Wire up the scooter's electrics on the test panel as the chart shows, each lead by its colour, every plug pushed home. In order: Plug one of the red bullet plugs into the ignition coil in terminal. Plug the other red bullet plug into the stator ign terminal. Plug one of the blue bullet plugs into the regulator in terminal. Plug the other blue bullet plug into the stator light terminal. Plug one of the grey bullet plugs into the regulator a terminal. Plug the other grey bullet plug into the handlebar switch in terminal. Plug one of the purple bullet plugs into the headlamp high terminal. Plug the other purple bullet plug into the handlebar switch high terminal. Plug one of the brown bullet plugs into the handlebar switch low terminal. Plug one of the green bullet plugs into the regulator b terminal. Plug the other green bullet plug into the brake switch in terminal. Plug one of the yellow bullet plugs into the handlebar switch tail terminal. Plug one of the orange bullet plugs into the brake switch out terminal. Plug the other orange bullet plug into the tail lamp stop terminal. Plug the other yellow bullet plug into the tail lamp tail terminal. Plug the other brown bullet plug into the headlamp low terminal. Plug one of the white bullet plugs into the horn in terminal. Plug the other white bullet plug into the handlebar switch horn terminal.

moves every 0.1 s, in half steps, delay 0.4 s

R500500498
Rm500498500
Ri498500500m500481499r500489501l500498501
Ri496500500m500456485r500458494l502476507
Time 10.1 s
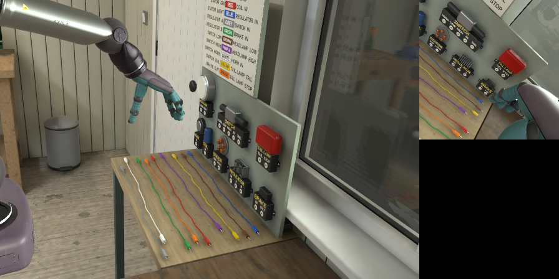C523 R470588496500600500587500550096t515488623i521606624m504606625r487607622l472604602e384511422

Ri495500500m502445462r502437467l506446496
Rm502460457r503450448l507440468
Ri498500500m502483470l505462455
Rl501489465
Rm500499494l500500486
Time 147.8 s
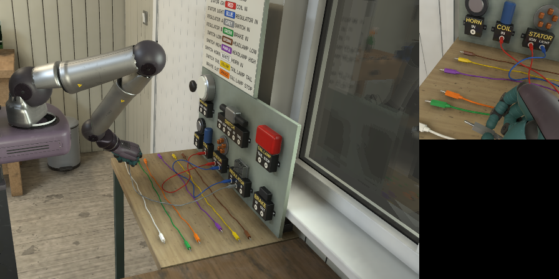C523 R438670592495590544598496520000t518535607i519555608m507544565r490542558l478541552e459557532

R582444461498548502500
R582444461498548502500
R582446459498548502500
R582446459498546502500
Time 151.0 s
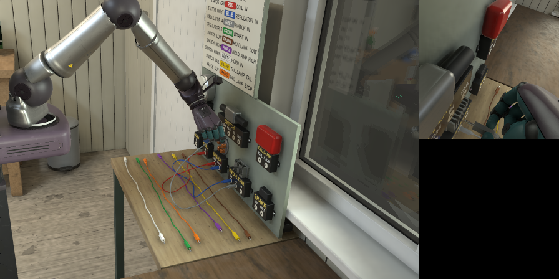C523 R518632564534593515541499409000t518535607i519555609m507544563r490543557l478542551e442528530

R508498501
R506498501
R504498502
R504498502t501506497i502492495m500501500r500501499
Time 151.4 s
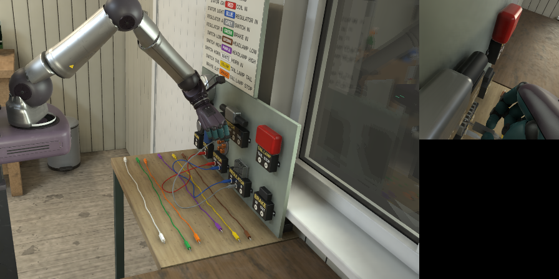C523 R521631566534593515544499410000t518535607i519555609m507544563r490543557l478542551e443529531

Rt501507497i502491494
Rt501508496i502490493
Rt502509496i502489493
Rt502510495i503488492
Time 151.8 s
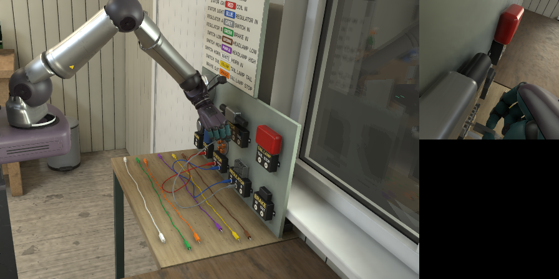C523 R522632566534593515544498410000t517535607i519555609m507544563r490543556l478542551e444530531

Rt502511495
hold
hold
R500496502t503516491i504483488r500499500
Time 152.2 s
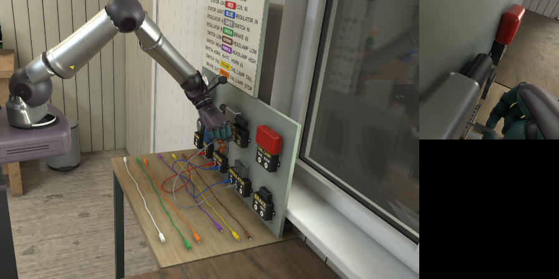C523 R522632566534593515543499410000t517535607i519555609m507545563r490543556l478542551e444530531

R502496504t504520487i505480484
R505496506t503521487
R507498507i505479483
R509498507r500501500
R509496509
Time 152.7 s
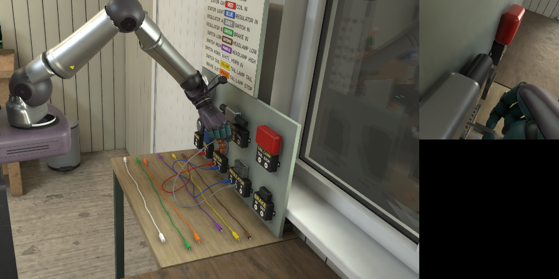C523 R522632566534593515543499410000t517535607i519555609m507545563r490543556l478542551e444530531

R509496509500498500500
R511496511
R513496513
R516496514
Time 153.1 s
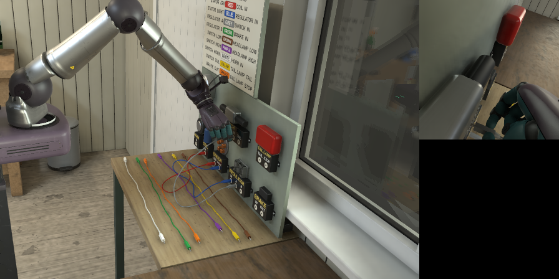C523 R523631567534593515543498410000t517536607i518555609m507545563r490543556l478542551e445531532

R516496514
R518496514
Rt507520487
Rt506521486i505478483
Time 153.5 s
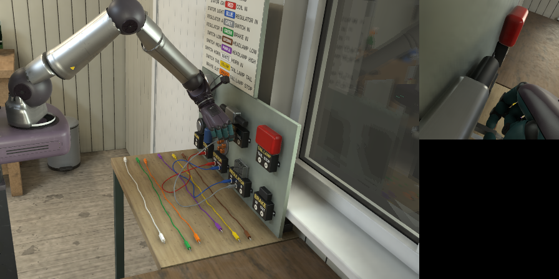C523 R524631567533593514543498410000t515536606i518555609m507545563r490543556l478542551e445532532

hold
hold
R490494501t505517490i504481487m500500499
R471494489500498498500t505513493i503485490
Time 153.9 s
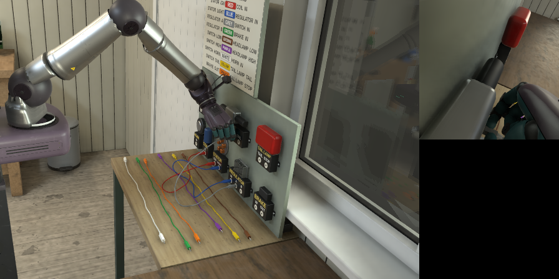C523 R526631568533593514543498410000t514536606i518555609m507545563r490543556l478542551e446533533

R454510465t505511494i503487491
R443536440500498498500t503509495i502488492
R449566417t499508495i502489493
R466594405500500498500t497508495i501492494
R481616399498502498500t498505498i499497499r499500499
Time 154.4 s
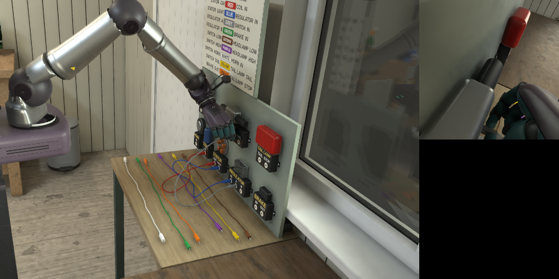C523 R525631568534593515544498410000t515536607i519556610m507545562r490543556l478542551e445531532

R485624395498502498500e541560468
R492616408t500504499e543566465
R492614410500500496500
R494606420t500505498
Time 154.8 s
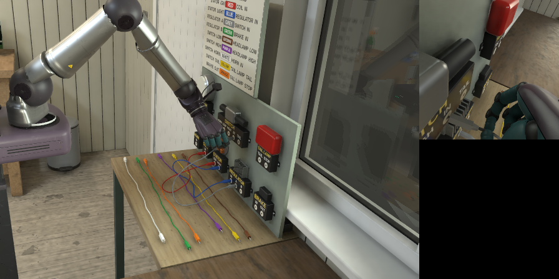C523 R519638560536592515545498411000t521537606i521548605m507545562r490543556l478542551e444530529

R494572446i501496498
R495536474
hold
hold
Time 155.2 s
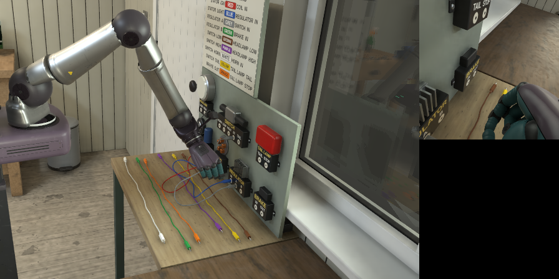C523 R518658543537592514544496410000t518539606i520549607m507545562r489543556l478542551e451540523

hold
R496480500t500504498i499497498m500500501r500500501
R488462503t500499500i499503500m499499505r501498503l501499503
R469446511500496500500t500493501i498511501m499498508r501497506l501497505
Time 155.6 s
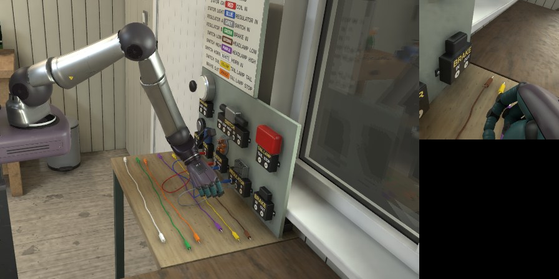C523 R517668536538592514544496410000t518539606i521549607m507545562r489543556l478542551e454546521

R444446522500494500500t500491501i498514501m500499506r500498508l501498507
R419456533500490498500m500500507
R400464541498488498500t500496500r500500504l500500503
R388472544498484498500m500500503r500500502l500500502
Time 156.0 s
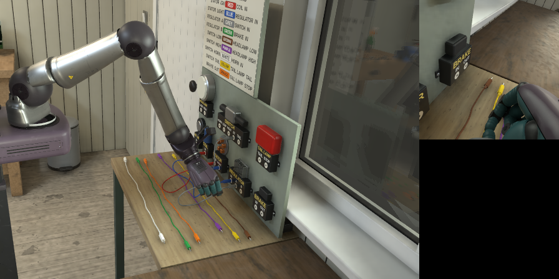C523 R517666536538592514544496410000t518539606i519550607m507545564r490542557l478541552e453544521

R384474544498484498500m500500501e475464515
R384474544500484498500m500500501e477468514
R386474544500486500500e478472518
R394476541500486500500e482476522
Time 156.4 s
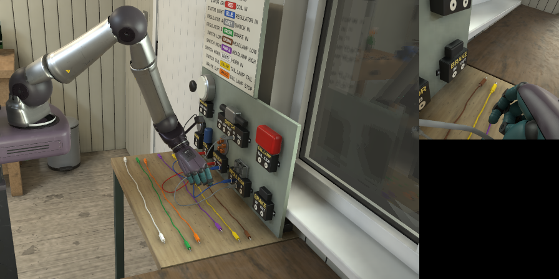C523 R506658540538591516548495413009t518530607i518564608m506543573r490540565l479539559e447535522

R405480538500488500500e486482524
R421484531498490498500
R438486523500492498500
R461492512500494500500
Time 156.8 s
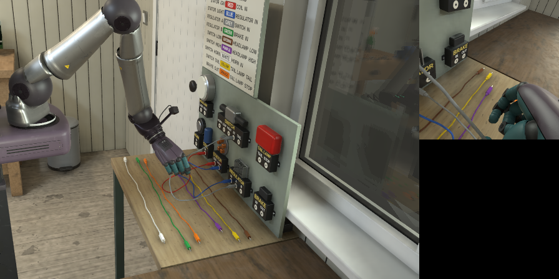C523 R487654548537591518556494417009t518529607i518564608m506543574r490540566l479539560e443529525

R481496506
hold
hold
hold
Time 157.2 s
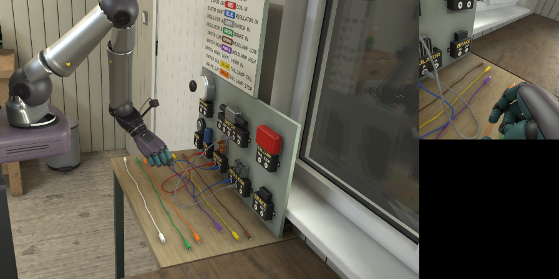C523 R473651553536591520561493421009t518529607i518564608m506543574r490540566l479539560e441527529

R516490502500504500500t500501500i500499500
R537480508500508502500t500503499i500497499m500500499r500500499l500500499
R564468513502512502500t500501500i500499500m500501500r500500501l501500500
R580460518502514504500t500502499i500497499r500500499l500500499
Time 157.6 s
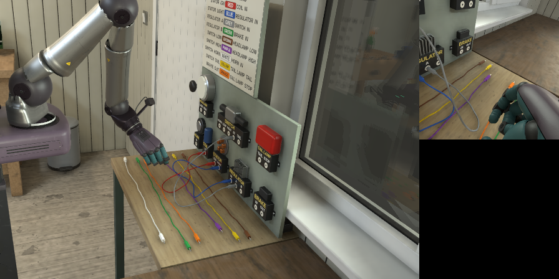C523 R470650554536591521562493422009t518529607i518564608m506543574r490540566l479539560e441526530

R594452518502516504500t500499500i500499500m500500501r500500501l500500501e477480492
R605444521502518504500t499500500l500499500e483486494
R609434521504520504500t500500501i500501500l501500500e487490493
R609426519505520506500e491492495
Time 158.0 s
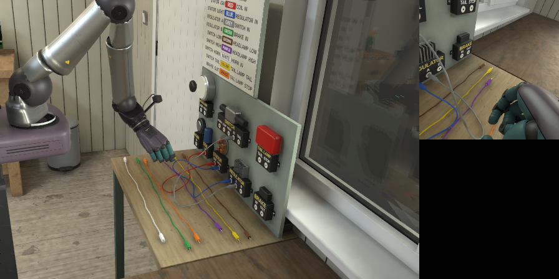C523 R477647556536591519558494419007t518531606i518563608m506544574r490540566l479539560e439524530

R604422517505520506500
R598424516503518506500
R592442516502514504500
R583464519502510502500
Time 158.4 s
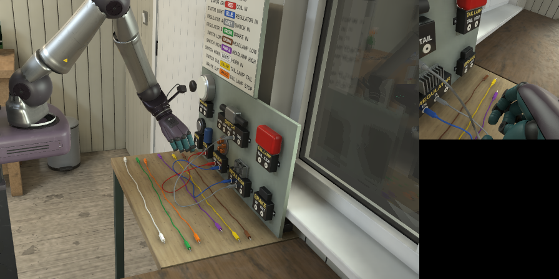C523 R496636560535592517548497412006t517531607i518562608m506543574r490540566l479539560e435521529

R569488521
R552500517
R531504511
hold
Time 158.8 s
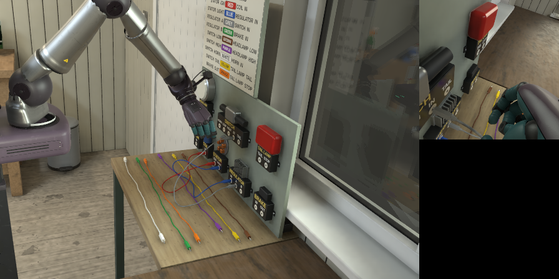C523 R511627562534593515541500409007t518531607i518563608m506543574r490540567l479539559e436521529

hold
hold
hold
R500512500
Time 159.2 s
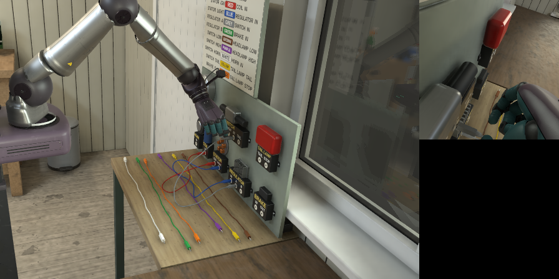C523 R519627565534593515539500408007t518531607i518563608m506543574r490540567l479539559e441526530

R504526502
R504534502
R502532502
R500520500
hold
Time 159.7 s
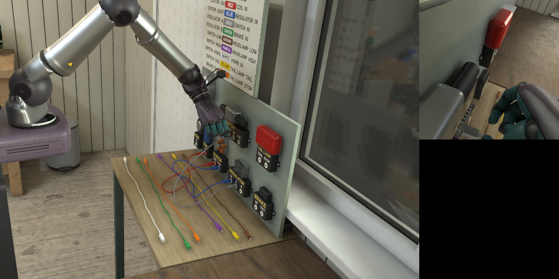C523 R520627566534593515539500408007t518531607i518563608m506543574r490540567l479539559e441526531

hold
R498500498t500505499i500495500
hold
Ri501495500
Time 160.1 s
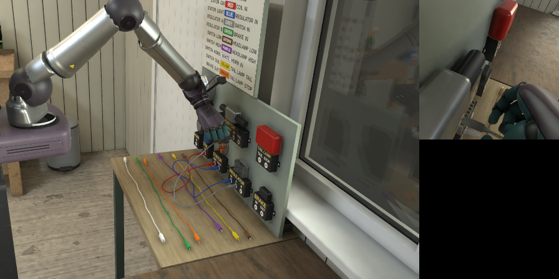C523 R520632566534593515539500408007t518531607i518563608m506543574r490540567l479539559e444529532

Rt500502500i501495500
Ri501495500
Rt500497500i500495500
Rt500498500i500499500
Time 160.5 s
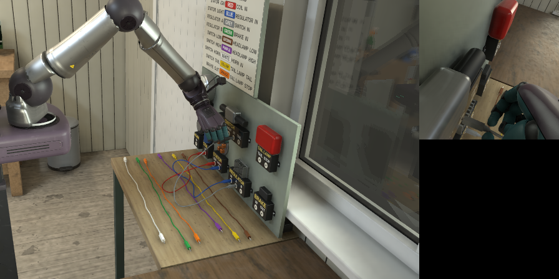C523 R520633566534593515539500408000t518535606i518559608m506543574r490540567l479539559e444530532

Rt501507496i501493495m500500498r500500498l500500499
Rt501513493i502489492m500500497r500500497l500500497
Rt501510495i502491495m500500497r500500497
Rm500500497r500500497l501500497
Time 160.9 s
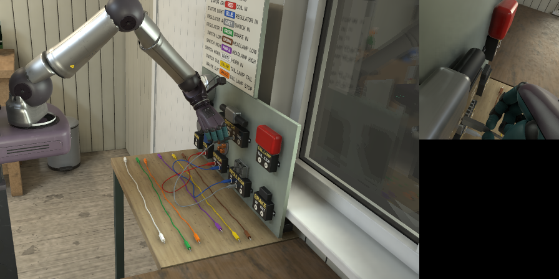C523 R520633566534593515539500408000t518535606i519554608m506543574r490540567l479539559e444530532

R500496500t501509496m500500497r500500497
R502496502t501510495i502491495m500500497r500500497l500500498
R504496504t501511495i502490494m500500497r500500497l500500498
R509496505t502512494i503489493m500500497l500500498
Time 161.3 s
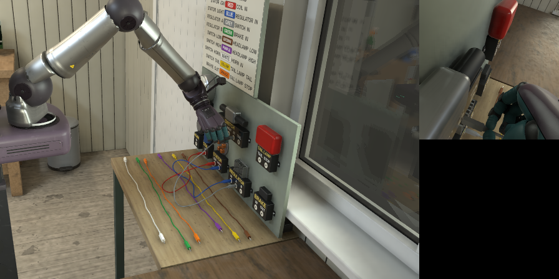C523 R520633566534593515539500408000t518537605i519552607m506543571r490540563l479539557e444530532

R511496507t502514492i503487491m500500497r500501497l500501498
R513496509t503516491i503485490m500500497l500501498
R515496510t504518489i504483488
R515496510t504519488i504482487m500501498r499501498l500501499
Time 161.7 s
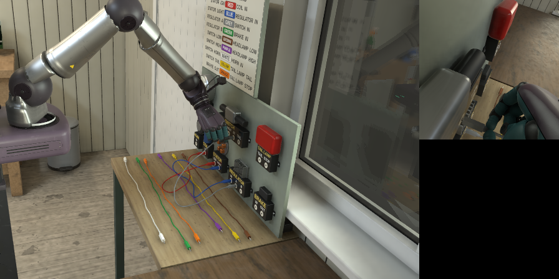C523 R520632566534593515539500408000t517538605i519552607m507544567r490540560l479539554e444530532

Rt504519487i504481486
Rm500501499r500501499l500501499
Rr500502499
R513496509
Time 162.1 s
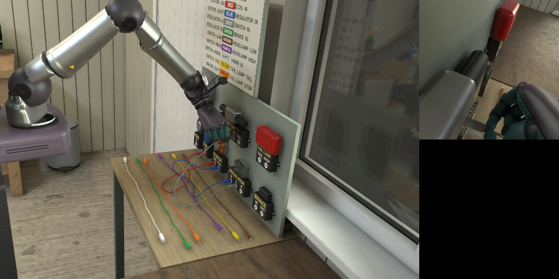C523 R521632566534593515539500408000t516539605i519552607m507544564r490541557l479540552e445530532

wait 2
R504498504t504516491i503484489
R496498498500500500500t504514493i503486491
R494498497t503509495i502491494m500500502r500499502l500499501
Rt502500499i500502498m500498507r500499503l501498506
R496498498t502493502i499509500m500499506r500498508l501498505
Rt502492501i499510500m499500508r500499505
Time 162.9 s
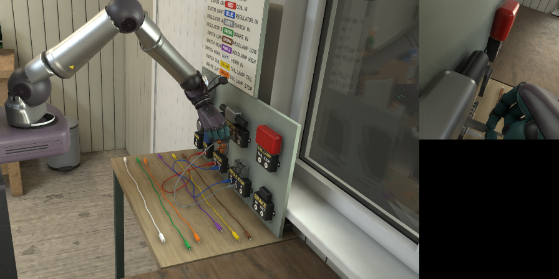C523 R521632566535593515539500408000t516539605i519553608m507545563r490543556l478542551e445530532

Rt501493501i499509501l500500502
Rt500497500i499503501m500499503r500500502l500500502
Rm500500502
Ri500499500r500500502l500500502
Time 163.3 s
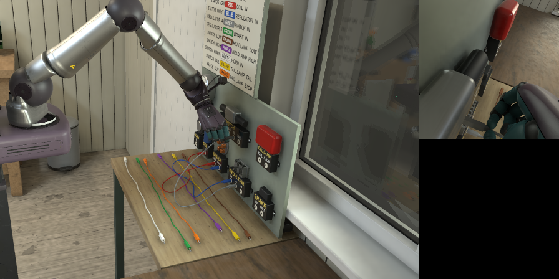C523 R521632566534593515539500408000t517537606i519556607m507543568r490542560l479539555e444530532

Rt500501500r500500502
R496498498
R492492497r500499501l501500501
R487484493t499497500i499503500
R476476486
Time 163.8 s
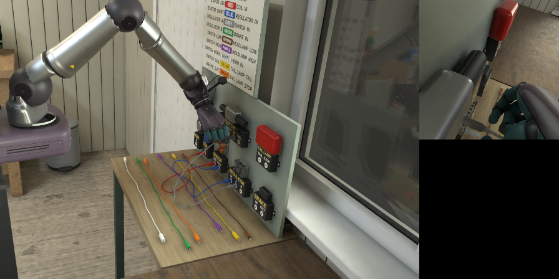C523 R521632566534593514539500408008t518531606i518563608m506543574r490541565l478539559e444530532

R467472475500502500500i500502500
R467470453500512498500
R474476428498522498500
R486488409498534498500
R497502400498540498500
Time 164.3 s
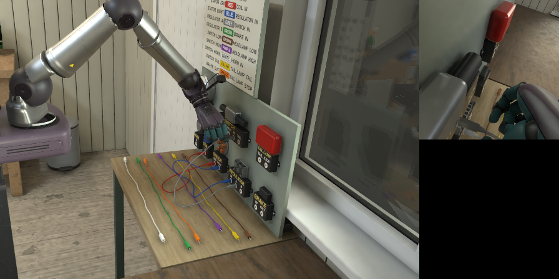C523 R519630565534593515539500408011t517529606i517566608m506544574r490540566l479539560e441526531

R500522401498544498500e516520480
R496542406498546496500
R489562419496548496500
R485578431496548496500
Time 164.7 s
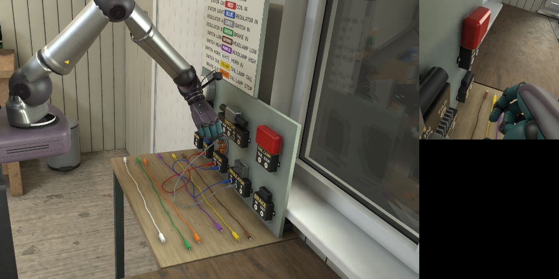C523 R515626555537592510529499404012t517528606i518566608m506544574r490540566l479539560e438523528

R482588442496546496500
R480592446498546496500
R480592448498546496500
R480592446498546498500
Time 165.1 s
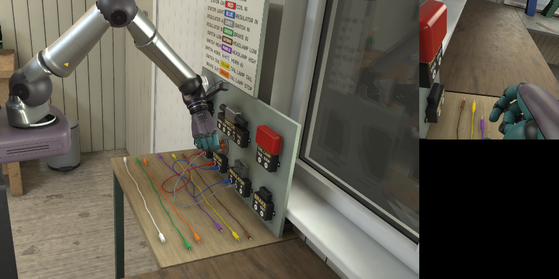C523 R515632539539592500504498400012t517528606i518566608m506544574r490540566l479539560e441527526

R480592446496546498500
R482592448496546496500
R485590449498544496500
R489586455498538496500
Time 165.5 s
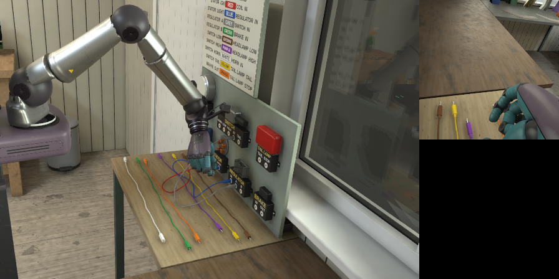C523 R513647530539591487477496403012t517528606i518566608m506544574r490540566l479539560e449538527

R498574462498526498500
R503560474
R506538485
hold
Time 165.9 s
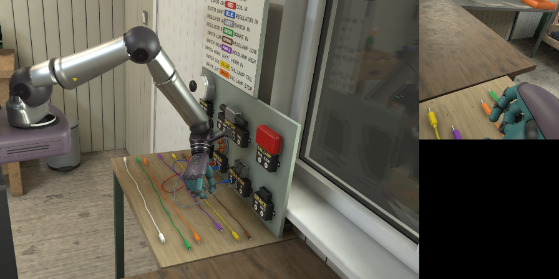C523 R510662520536590476453495412012t517528606i518566608m506544574r490540566l479539560e457551527

hold
hold
hold
R512504497
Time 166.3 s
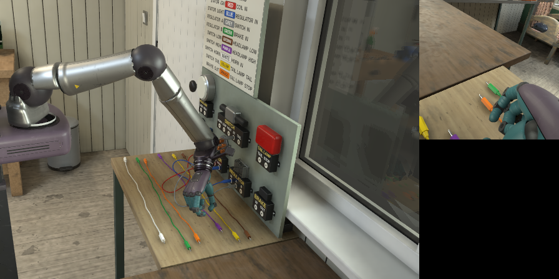C523 R510673515533590471443494418012t517528606i518566608m506544574r490540566l479539560e460561526

R526512495
R536522494
R536530496
R528532497
R518532498
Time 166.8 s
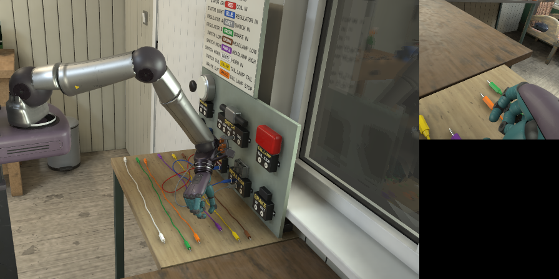C523 R511674515533590471443495418012t517528606i518566608m506544574r490540566l479539560e461562526

R508530499
R504524500
R500518500502500500500
R500510500
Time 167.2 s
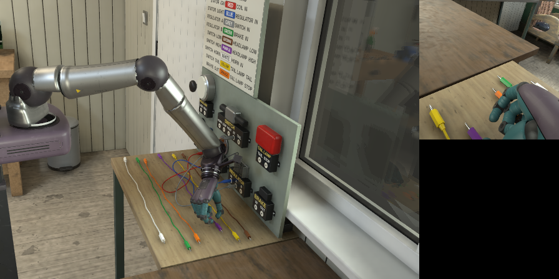C523 R517679514533590471443494418012t517528606i518566608m506544574r490540566l479539560e462569527

hold
hold
Rt500505500i500495500
hold
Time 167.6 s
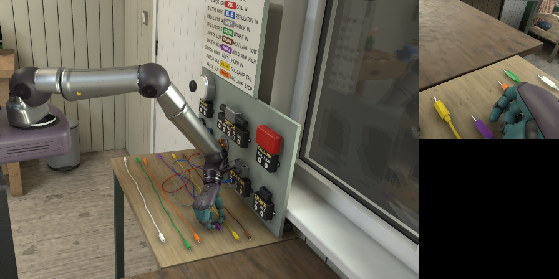C523 R518683514533590471443495418012t517528606i518566608m506544574r490540566l479539560e463574528

Ri500495500
Ri501495500
Ri501495500
Rt500502500i501494500
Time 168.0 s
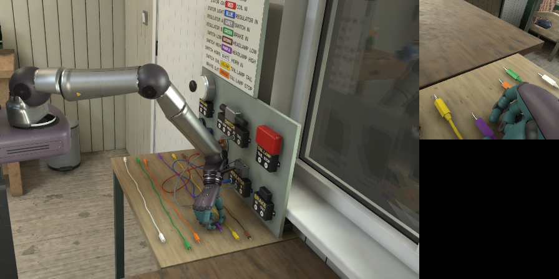C523 R518684514533590472443495418009t517530606i518564608m506544574r490540566l479539560e463574527

Rt500501500i500499499
Rt500502499i500497498m500500499r500500499l500500499
Rt500505498i501494497m500500497r500500497l500500497
hold
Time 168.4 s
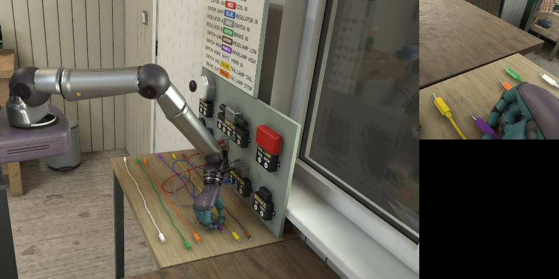C523 R518684514533590472443495418004t518532606i519558609m506544574r490540566l479539560e463574528

Rm500500497r500500497l501500497
R496492498t500505498m500500497r500500497l501501498
R496484498m500500497r500500497l501501498
R496474498t500504499m500500497r500500497l500500498
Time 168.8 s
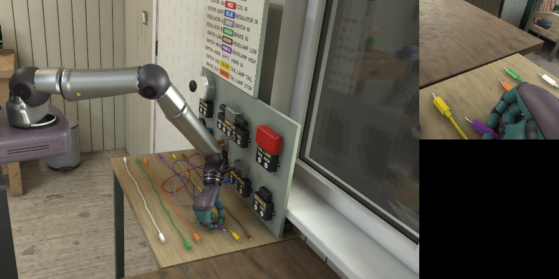C523 R518684514533590472443495418001t518534606i519556608m506544572r490540564l479539558e463574527

R496466498t500502499i500497499m500500497r500501497l500500498
R494458499r500501499l500501499
R492456497r499502500
R494466497m500500501l500500501
